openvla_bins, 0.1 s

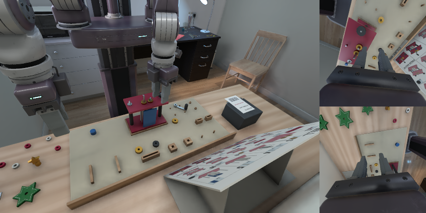R -229 38 339, -6 76 65, -46 -60 66, 37. L 2 -37 529, -5 76 65, 68 50 -53, 35. Base. Camera 497, 5 -76 -65

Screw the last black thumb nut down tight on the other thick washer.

128 128 128 128 128 128 101 127 134 127 130 102 105 96 128 128 128
